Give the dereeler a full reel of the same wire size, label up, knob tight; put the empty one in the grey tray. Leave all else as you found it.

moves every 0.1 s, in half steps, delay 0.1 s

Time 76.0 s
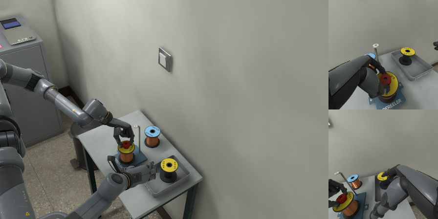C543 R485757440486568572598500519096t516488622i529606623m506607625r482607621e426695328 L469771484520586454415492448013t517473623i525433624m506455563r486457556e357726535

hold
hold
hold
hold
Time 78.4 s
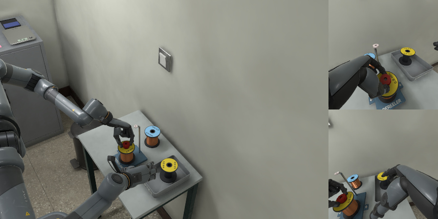C543 R485757440486568572598500519096t516488622i529606623m506607625r482607621e426695328 L469771484520586454415492448013t516473623i525433625m506455563r486457556e357726535

hold
Lt503476492i498522492
hold
hold
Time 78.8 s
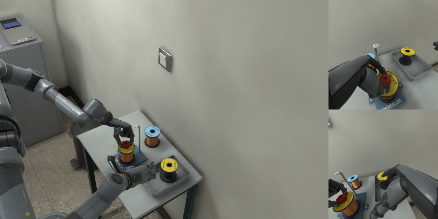C543 R485757440486568572598500519096t516488622i529606623m506607625r482607621e426695328 L469771484520586454415492448013t516474623i525433625m506455563r486457556e357726535

Lt503475492
hold
hold
hold
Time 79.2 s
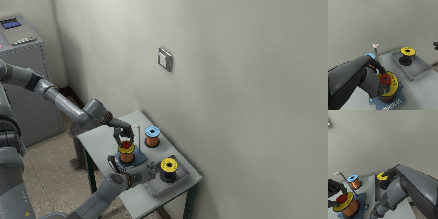C543 R485757440486568572598500519096t516488622i529606623m506607625r482607621e426695328 L469771484520586454415492448013t516473623i525433625m506455563r486457556e357726535

hold
hold
hold
hold
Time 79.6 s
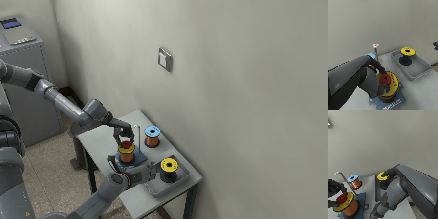C543 R485757440486568572598500519096t516488622i529606623m506607625r482607621e426695328 L469771484520586454415492448013t516473623i525433625m506455563r486457556e357726535

hold
hold
hold
hold
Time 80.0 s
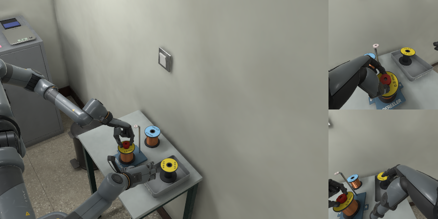C543 R485757440486568572598500519096t516488622i529606623m506607625r482607621e426695328 L469771484520586454415492448013t516473623i525433625m506455563r486457556e357726535

hold
hold
hold
hold
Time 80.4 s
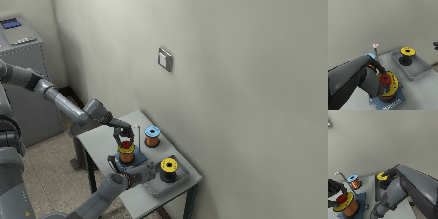C543 R485757440486568572598500519096t516488622i529606623m506607625r482607621e426695328 L469771484520586454415492448013t516473623i525433625m506455563r486457556e357726535

hold
hold
hold
hold
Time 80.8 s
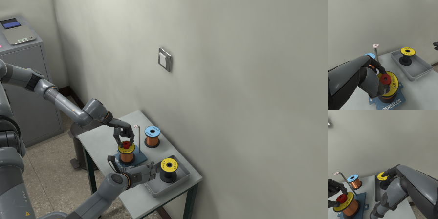C543 R485757440486568572598500519096t516488622i529606623m506607625r482607621e426695328 L469771484520586454415492448013t516473623i525433625m506455563r486457556e357726535

hold
hold
hold
hold
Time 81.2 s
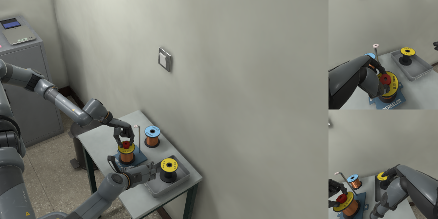C543 R485757440486568572598500519096t516488622i529606623m506607625r482607621e426695328 L469771484520586454415492448013t516473623i525433625m506455563r486457556e357726535

hold
hold
hold
hold
